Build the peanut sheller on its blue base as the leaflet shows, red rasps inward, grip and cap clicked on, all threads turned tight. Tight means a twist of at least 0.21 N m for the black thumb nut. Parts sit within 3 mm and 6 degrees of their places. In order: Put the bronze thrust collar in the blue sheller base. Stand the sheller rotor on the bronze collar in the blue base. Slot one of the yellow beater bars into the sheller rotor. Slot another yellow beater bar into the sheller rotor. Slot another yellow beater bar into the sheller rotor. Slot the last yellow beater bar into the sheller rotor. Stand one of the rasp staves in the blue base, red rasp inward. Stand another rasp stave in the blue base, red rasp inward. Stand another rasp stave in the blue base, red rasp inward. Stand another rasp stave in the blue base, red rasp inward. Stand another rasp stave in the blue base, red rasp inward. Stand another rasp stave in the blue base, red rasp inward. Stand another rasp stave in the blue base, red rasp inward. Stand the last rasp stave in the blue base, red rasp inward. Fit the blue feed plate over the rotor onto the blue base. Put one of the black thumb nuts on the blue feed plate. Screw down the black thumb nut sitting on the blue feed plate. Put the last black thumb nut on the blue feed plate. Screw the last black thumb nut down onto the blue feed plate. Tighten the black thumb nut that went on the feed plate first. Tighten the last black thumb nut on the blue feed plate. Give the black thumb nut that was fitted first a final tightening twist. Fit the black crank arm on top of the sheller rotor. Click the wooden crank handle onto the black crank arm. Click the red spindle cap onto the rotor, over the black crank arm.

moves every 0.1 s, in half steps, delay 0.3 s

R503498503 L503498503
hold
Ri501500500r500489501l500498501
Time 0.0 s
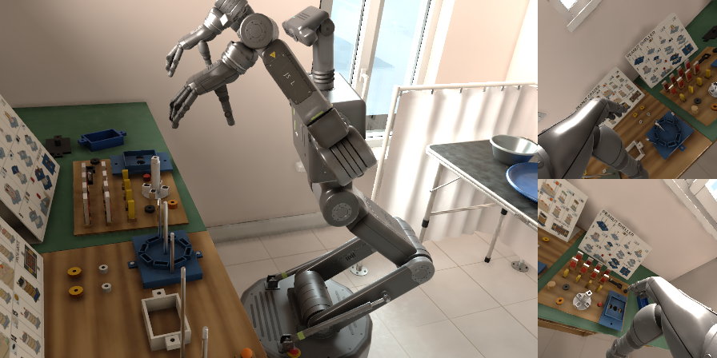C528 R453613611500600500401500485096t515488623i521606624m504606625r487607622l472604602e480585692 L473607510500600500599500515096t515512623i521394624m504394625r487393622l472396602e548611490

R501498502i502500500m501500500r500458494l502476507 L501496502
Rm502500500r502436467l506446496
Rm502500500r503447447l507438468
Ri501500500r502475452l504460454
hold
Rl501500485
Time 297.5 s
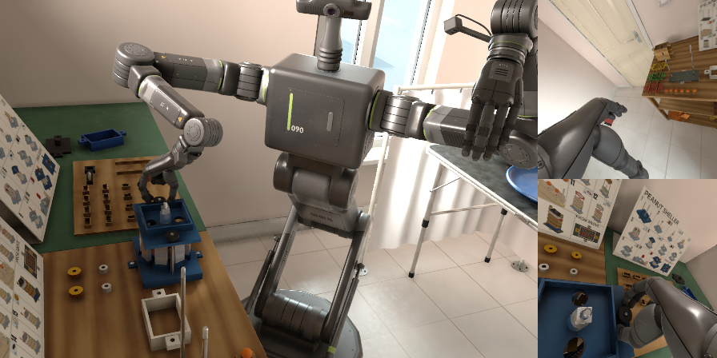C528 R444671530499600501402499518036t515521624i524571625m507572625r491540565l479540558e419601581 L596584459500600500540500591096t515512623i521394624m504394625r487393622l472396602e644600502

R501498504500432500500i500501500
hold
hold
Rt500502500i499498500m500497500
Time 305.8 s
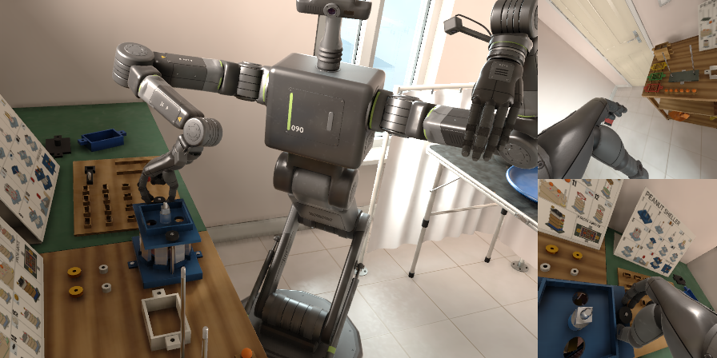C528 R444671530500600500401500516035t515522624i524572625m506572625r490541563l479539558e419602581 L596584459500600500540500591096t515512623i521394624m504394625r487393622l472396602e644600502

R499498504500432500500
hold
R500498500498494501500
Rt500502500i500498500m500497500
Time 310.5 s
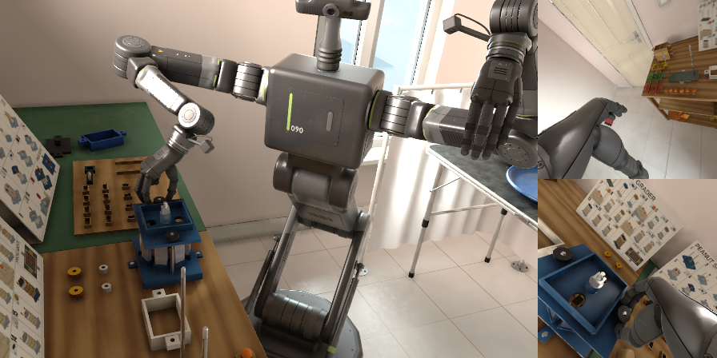C528 R444670531499600501416500446035t515522624i524572626m506572625r490541566l479539560e414602600 L595584459500600500540500591096t515512623i521394624m504394625r487393622l472396602e644600502

Rt500504500i500494500m500495500
Rt500499500i500494500m500495500
Ri500494500m500495500
Ri500493500m500495500
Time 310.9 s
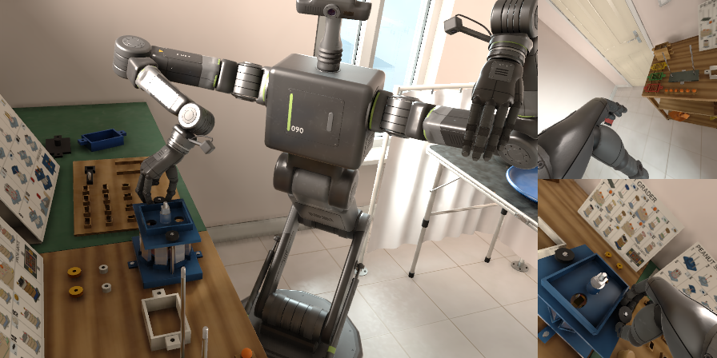C528 R444670530499600501416500446028t515524624i524567626m506568625r490541566l478539560e414602600 L596584459500600500540500591096t515512623i521394624m504394625r487393622l472396602e644600502

Rt500501500i500497499m500499500
Rt501513497i499493497m500494497r500500499l500500499
R501500504t502526493i498487495m499489495r500500497l501500497
Rt503534487i497482493m499485492
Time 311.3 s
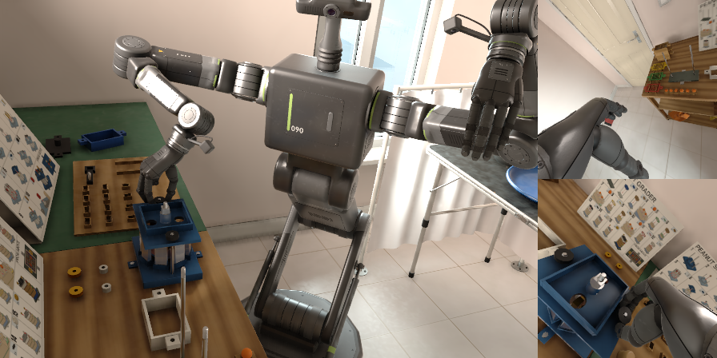C528 R444670530499600501415500447025t515523624i524563626m506563626r490541566l478539560e414602600 L596584459500600500540500591096t515512623i521394624m504394625r487393622l472396602e644600502

R501498502500514500500t503532488m499485493r500500497
R501498502500542500500t503532488i496481493m499484493r500500497l501500497
R501498502500564500500
R500498500500572500500t504524492i496484495m500488495r500500497
R501498502500572500500t504522493i497486495m500489495r500500497l500500498e521494436
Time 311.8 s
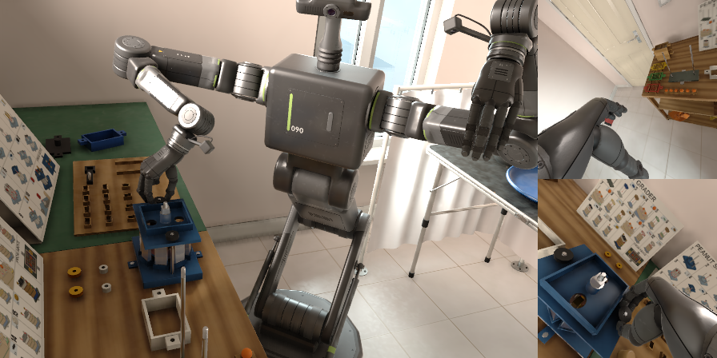C528 R444671530499600501414500449020t514527624i525562625m506562625r490540563l479539557e414602599 L596584459500600500540500591096t515512623i521394624m504394625r487393622l472396602e644600502

R501498502500572500500t505526491i497484494m500488494l500500498
R501498502500558500500t505530489i497483493m499486493r500501497l500501498e521488455
R501498502500530500500t505533487i497481493m499485493
Rl500501499
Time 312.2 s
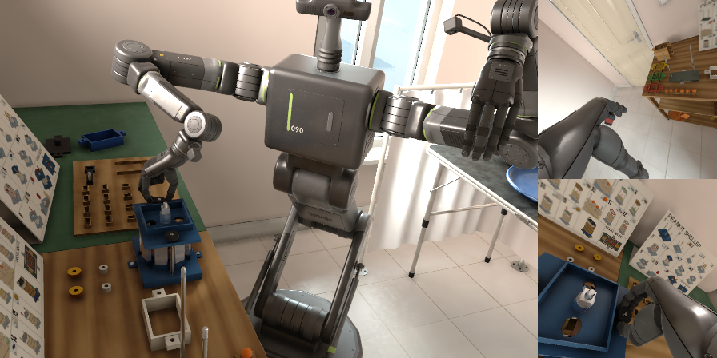C528 R444670530500600501400500494021t514526624i524562626m506562625r490540560l479539554e417601586 L596584459500600500540500591096t515512623i521394624m504394625r487393622l472396602e644600502

Rt505529490i497482494m500486494r499501499l500501499
Rt505527490i496483493m501487494
Rt503518495i497489496m501492497r500501499
Rt501507499i499496499m499497499r501500500
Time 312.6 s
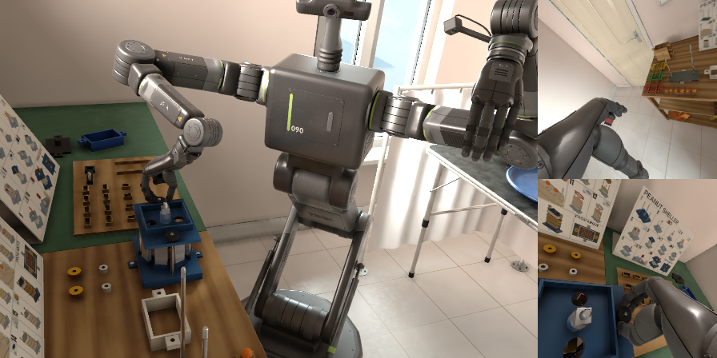C528 R444670530500600501402499520020t514527624i525562626m505562625r490541557l479540552e419600580 L596584459500600500540500591096t515512623i521394624m504394625r487393622l472396602e644600502

Rt499500500i501500500m498500500l500499501
Rt500499500i501501500m499501500
Rt500499500i500502500m500502500
Rt500498499i500502499m500502499
Rt500495499i500507499m500506499r500499502l501500501
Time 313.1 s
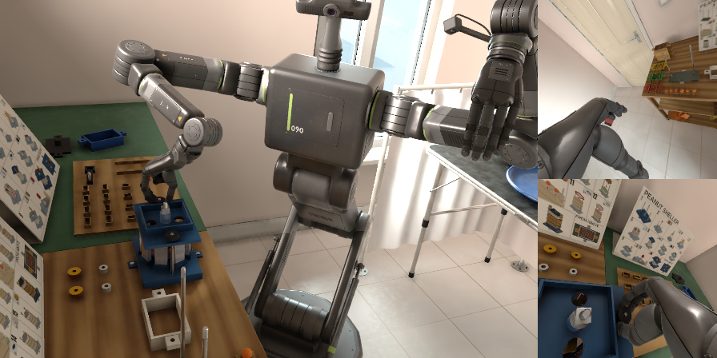C528 R444670530500600501402500520023t514525625i525563626m505563626r491542557l478541552e419600580 L596584459500600500540500591096t515512623i521394624m504394625r487393622l472396602e644600502

Rt500495500i499509500m500508500r500498503l500500502
Rt500498500i499507500m501506500r499499506l501499505
Ri499502500r499499504l500499504
Rt501502500i499500500r499499503
Rr500500502l500500502
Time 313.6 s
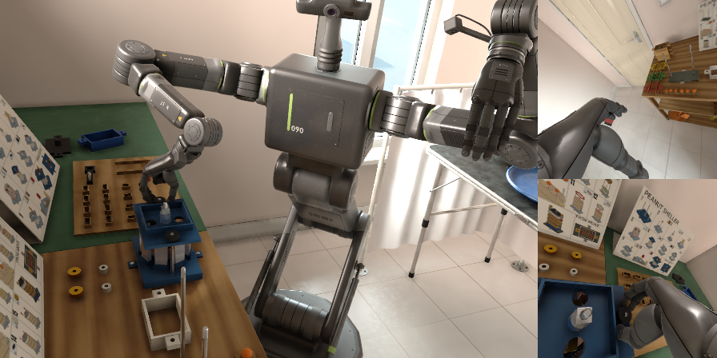C528 R444670530500600501402500520034t514521624i525570625m505569625r491541558l479540553e419600580 L596584459500600500540500591096t515512623i521394624m504394625r487393622l472396602e644600502

R499500503500494500500r500500502
R498500501500458500500r500500502
R499498503500418500500r500500502l500500502
R499498504499396498500i500499500e472500592
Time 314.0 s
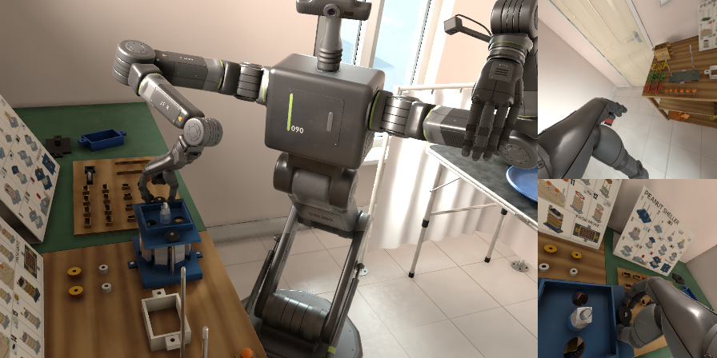C528 R444670530500600501402500520036t515522624i524572626m506572625r490539563l478539558e419600580 L596584459500600500540500591096t515512623i521394624m504394625r487393622l472396602e644600502

R499498504499400498500r500501501
R501498502500434500500
R500500500498472501500
hold
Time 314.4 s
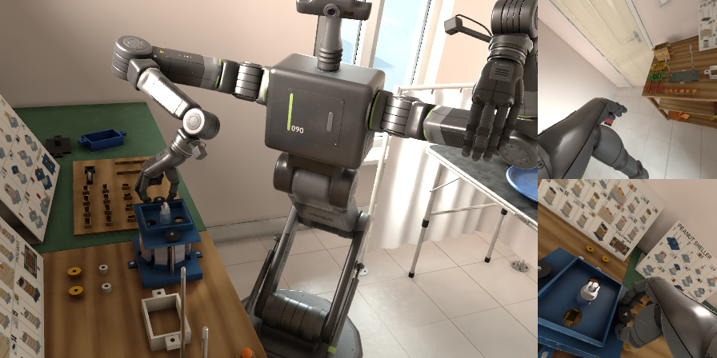C528 R444670530500600501406500465035t515522624i524572626m506572625r490540566l478539560e416600591 L596584459500600500540500591096t515512623i521394624m504394625r487393622l472396602e644600502

Rt500502501i500497500m501498501
R501498502t500504501i500495500m501496501
Rt500504500i500495500m500496500
R499500503500500500500t500506500i500494500m500494500
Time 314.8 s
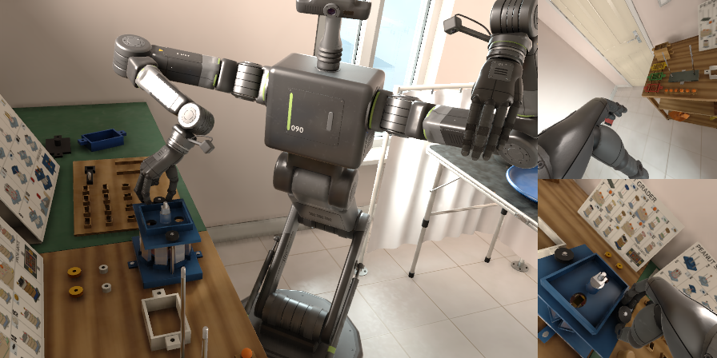C528 R444671530499600500416500446035t515522624i524571625m506572625r490540566l478539560e414601600 L596584459500600500540500591096t515512623i521394624m504394625r487393622l472396602e644600502

Rt500506500i500495500m500494500
Rt500501500i500494500m500495500
Rt500502499i500498499m500499499
Rt501515496i499493498m500494497r500500499l501500499
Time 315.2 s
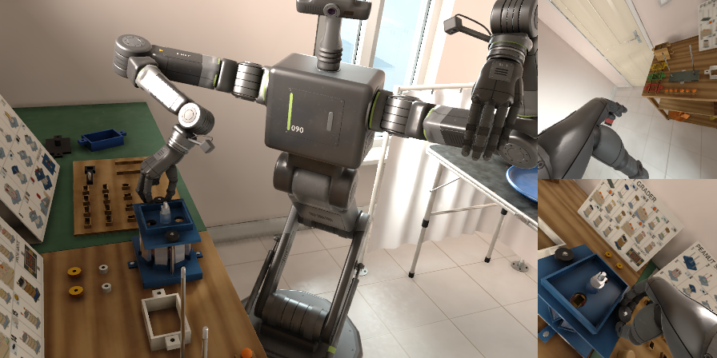C528 R444670530500600500416500446026t515525625i524566626m506566626r490540566l478539560e414601600 L596584459500600500540500591096t515512623i521394624m504394625r487393622l472396602e644600502

Rt502528491i498488496m499489495r500500497l501500497
Rt504536486i497483494m499485493
R500498500500504500500m499485493r500500497
R498498501500528500500t504527490i498485495m500488495r500500497l501500497
R498498501500556500500t504524492i498486496m500489496e514488440
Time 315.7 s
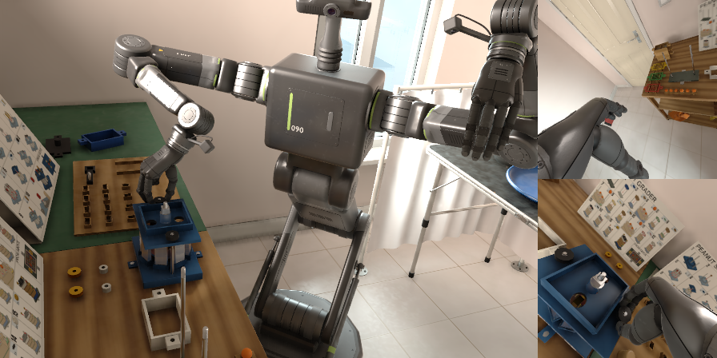C528 R444670530500600500416500446022t515527624i524564626m506564625r490540565l479539559e414601600 L596584459500600500540500591096t515512623i521394624m504394625r487393622l472396602e644600502

R500498500500570500500r500500497
R499498498501574502500t504528490i497485495m499488495r500500497l500500498
R500500500500574500500t505531488i497483494m499486494l500500498e522496435
R498500501500570500500t506534486i497482493m499485493r500501497l500500498
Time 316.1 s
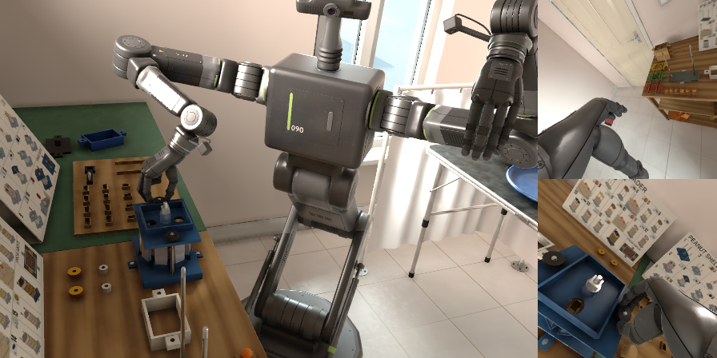C528 R444670531500600500407500463021t514528624i524564626m507563625r490540561l479539555e415600595 L596584459500600500540500591096t515512623i521394624m504394625r487393622l472396602e644600502

R498498501500544500500l500501498
R498498501500518500500
R498498501500504500500r499501499
hold
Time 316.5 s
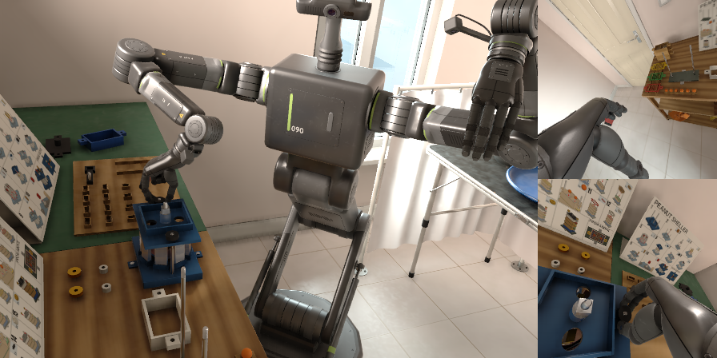C528 R444671530500600500401500512020t514528624i524563626m506563625r490540558l479539553e419600582 L596584459500600500540500591096t515512623i521394624m504394625r487393622l472396602e644600502

Rt507534486r499502499l500501499
Rt503518495i498491497m500492497r500501500l500501500
Rt500499500i500499500m500499500r501499500l500499500
Ri500501500m500501500l500499501
Rt500499500i500502500m500502500r500499500
Rt500499500i500502500m500502500
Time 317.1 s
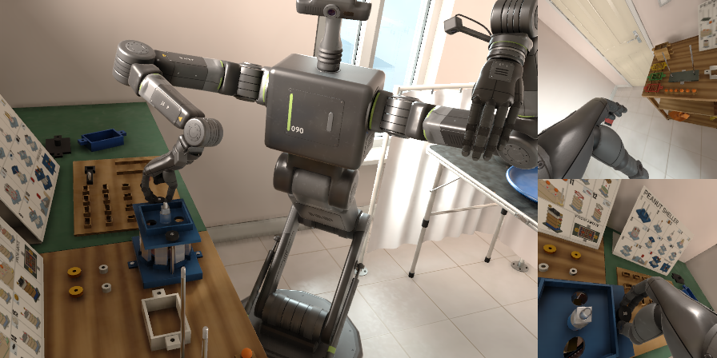C528 R444670530500600501402499520022t514527625i524564626m506563625r490542556l478541551e420600580 L596584459500600500540500591096t515512623i521394624m504394625r487393622l472396602e644600502

Rt500498500i500503500m500503500
Rt501494500i500507500m500507500r500499502l501500502
Ri500506500r500499506l501500503
Rt501498500m500504500r500500505
Rr500500504l500499505
Rt501501500r500500502
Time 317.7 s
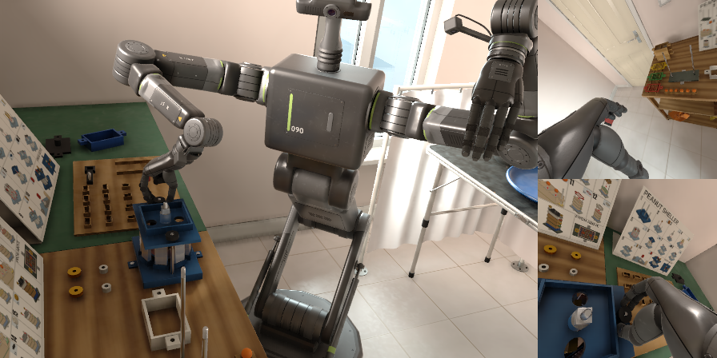C528 R444670530500600501402499520030t513523625i524568626m506568625r490540557l478540552e420600580 L596584459500600500540500591096t515512623i521394624m504394625r487393622l472396602e644600502

Rr500500502l500499504
R499500503500476500500r500500502
R499500503500436500500r500500502
R499500503500406500500r500500502e474500574
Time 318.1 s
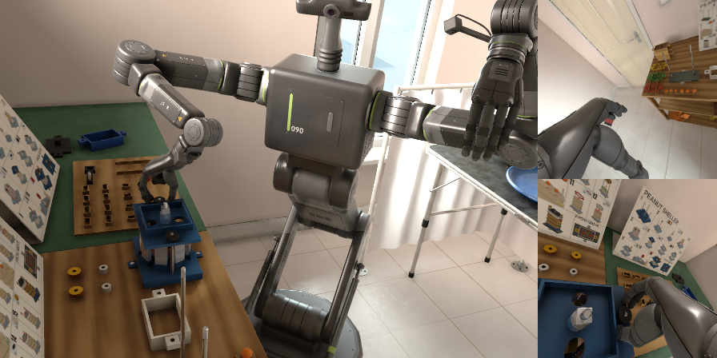C528 R444670530500600501402499520036t514521625i524572626m506572625r490540563l478539557e420600580 L596584459500600500540500591096t515512623i521394624m504394625r487393622l472396602e644600502

R499500504499392498500
R499500504500412500500
R499500504500452500500
hold
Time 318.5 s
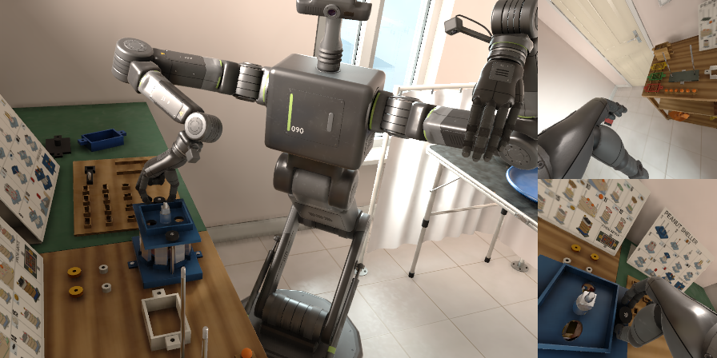C528 R444670530500600501401500483036t516522625i524572626m506572625r490540565l478539559e417600588 L596585459500600500540500591096t515512623i521394624m504394625r487393622l472396602e644600502

Ri499499500
Rt500506500i500493500m500495500
hold
Ri500493500m500495500
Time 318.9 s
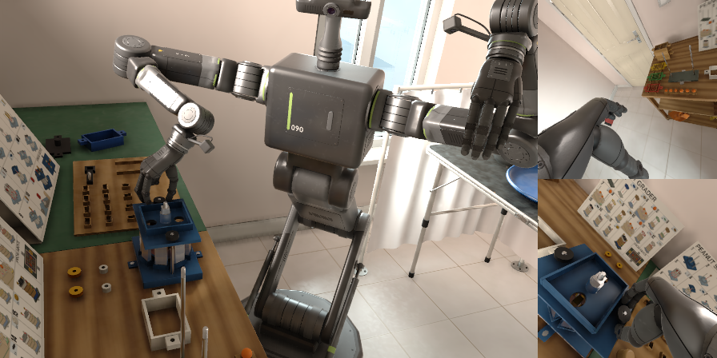C528 R444670531500600501416500446036t515521625i524572626m506572625r490540566l478539559e414602600 L595584459500600500540500591096t515512623i521394624m504394625r487393622l472396602e644600502

Rt500501500i500493500m500494500
Ri500493500m500495500
Ri500498499m500494499
R501500502500500500500t500509498i499495498m500497498
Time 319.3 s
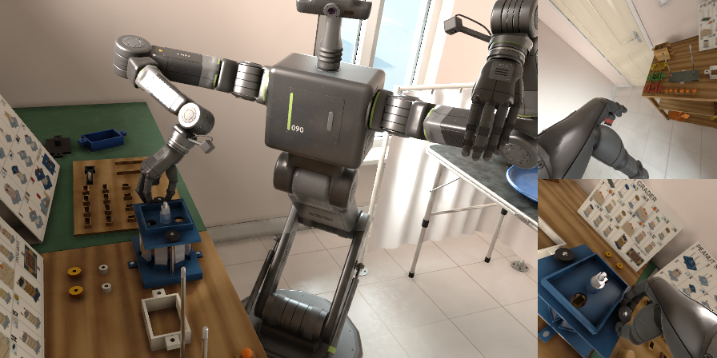C528 R444670530500600501416500446026t515525625i524566626m506567626r490540566l478539559e414602600 L596584459500600500540500591096t515512623i521394624m504394625r487393622l472396602e644599502

R501500502t502523493i498489496m500493496r500501498l501501498
Rt503534487i497483494m499487494r500500497
Rt504535486i497481493m499485493l501500497
R500498500500516500500r500500497l500500497
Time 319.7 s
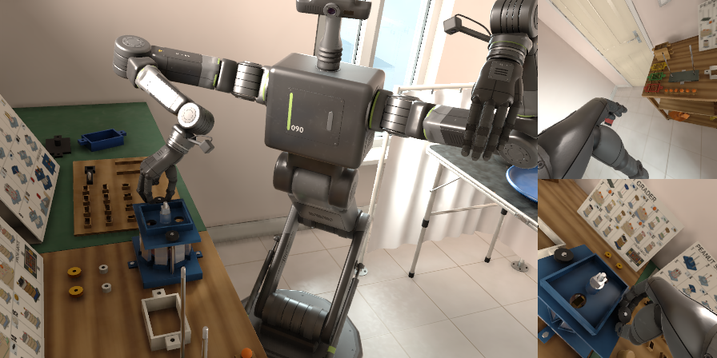C528 R444670530500600501415500447023t515526625i524564626m506564625r490540566l479539559e414602600 L595584459500600500540500591096t515512623i521394624m504394625r487393622l472396602e644600502

R498498501500542500500t505530489i497483494m500487494r500500497e510486454
R500498500500564500500t504524492i497486495m500490496r500500497l500500498
R500498500500572500500r500500497l501501498
R500498500500574500500t505526491i497486495m499489496l501501498e522496433
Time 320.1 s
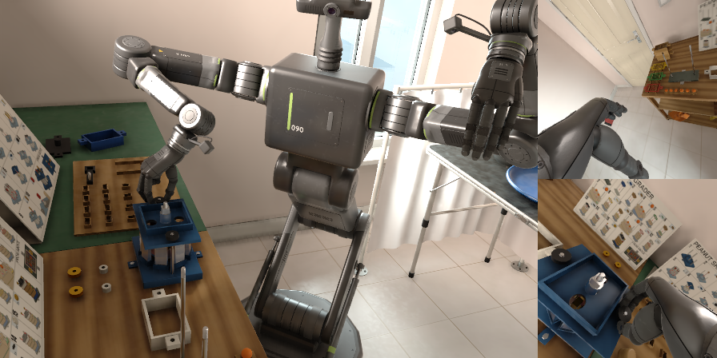C528 R444671530500600500412500453020t514528624i525563626m506563625r490540562l479539556e414602599 L596584459500600500540500591096t515512623i521394624m504394625r487393622l472396602e644599502

R498498501500572500500t506529489i497484494m499487494r500501497l500501498
R498498501500556500500t506532487i497482494m499486494l500500498
R500498500500532500500t506534486i497482493m499486493l500501498
Rr499501499
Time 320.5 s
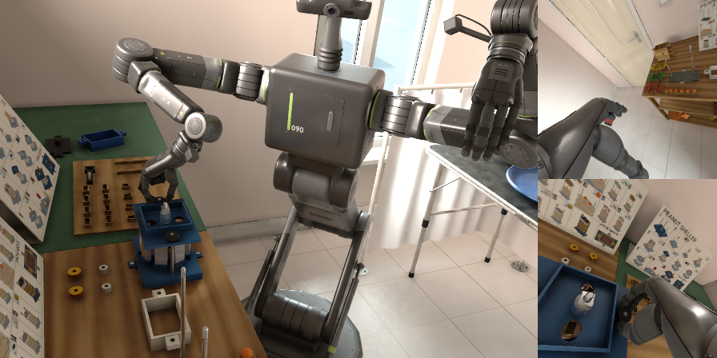C528 R444671530500600500400500500021t514528624i524563625m506563625r491540559l479540553e417600586 L596585459500600500540500591096t515512623i521394624m504394625r487393622l472396602e644600502

R498498501i496481493l500501499
Rt506530488i497483494m500487494r499501499
Rt505524492i498487496m500491496
Rt502508498i500495499m500497499
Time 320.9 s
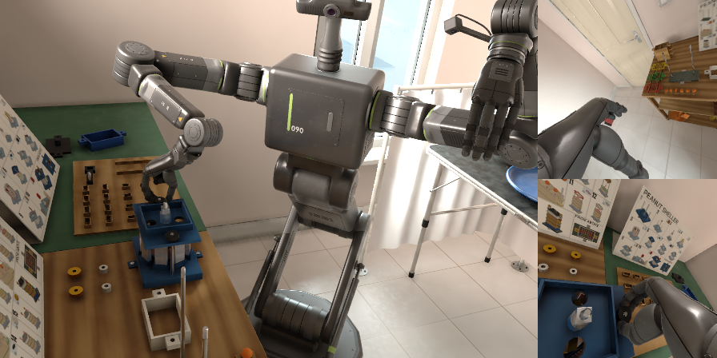C528 R444671530500600501402499521020t514528624i524563626m505562625r490541557l479541551e419600580 L596584459500600500540500591096t515512623i521394624m504394625r487393622l472396602e644600502

Rt499500500i500501500m500501500r500500501
Rt499499500i500501500m500501500
Rt500499500i500502500m500502500
Rt500499500i500502500m500502500
Rt500496500i500507500m500506500r500499501l500499501
Rt501495500i499507500m500507500r500500502
Rt501496500m501505500r500499506l500498505
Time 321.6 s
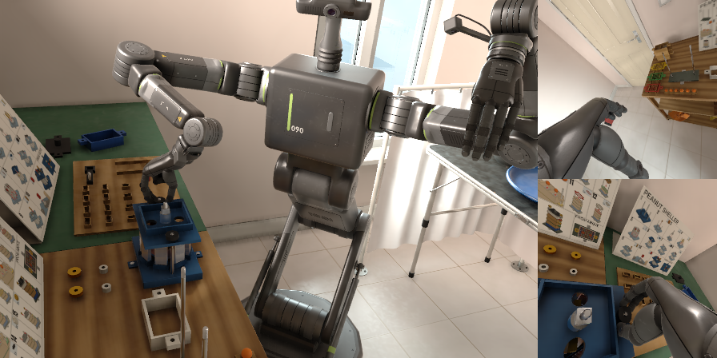C528 R444670530500600500402500520025t514525625i525565626m505565625r490541557l478542551e419600580 L596584459500600500540500591096t515512623i521394624m504394625r487393622l472396602e644600502

Rt501499500l500499504
Rt501501500
Rr500500502l501499503
R501500502500492500500r500500502l501499503
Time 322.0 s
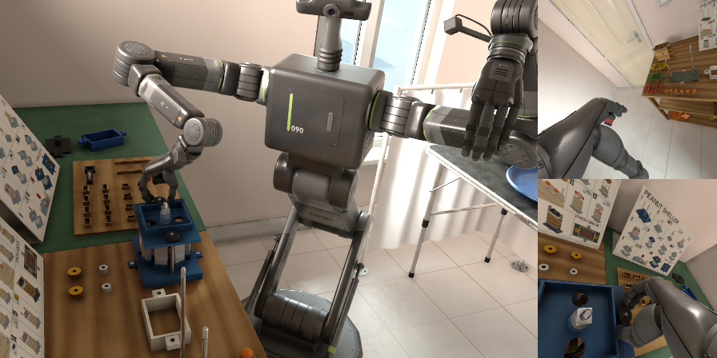C528 R444670530500600500402500520036t514521625i524572626m506571625r490541559l478540553e419600580 L596584459500600500540500591096t515512623i521394624m504394625r487393622l472396602e644600502

R499500503500458500500r500500502
R499500503500418500500i500499499r500500502e480494560
R499500503500396500500l500500501
R499500504500398500500
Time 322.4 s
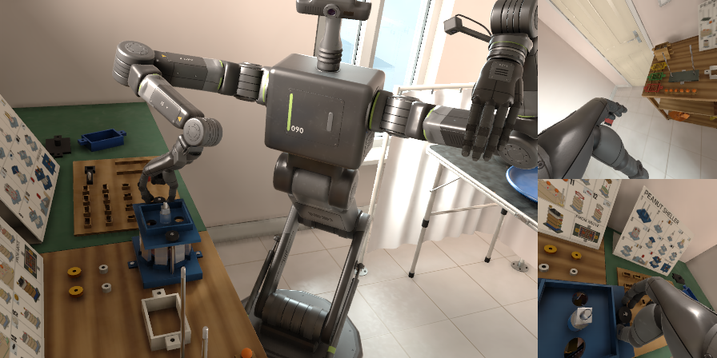C528 R444670530500600500402500519036t515522624i524572626m506571625r490540564l479539558e419600581 L596584459500600500540500591096t515512623i521394624m504394625r487393622l472396602e644600502

R499498504500432500500
hold
hold
Rt500503500i500499500m500498500
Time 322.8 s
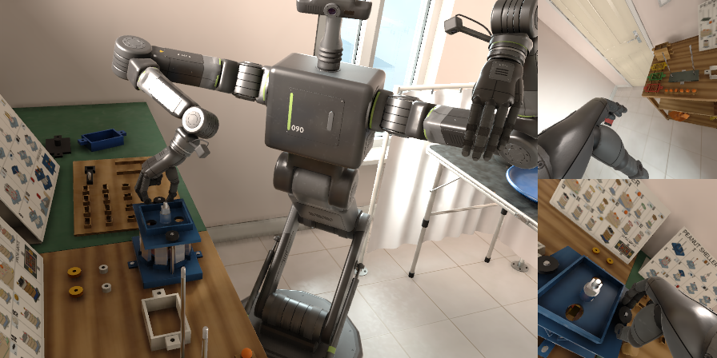C528 R444671530500600501409500458035t516522624i524571625m506571625r490540566l479538559e415601596 L596584459500600500540500591096t515512623i521394624m504394625r487393622l472396602e644600502

Rt500505500i500496500m500495500
Rt500505500
Rt500505500i500496500m500495500
Rt499500500i500496500m500495500
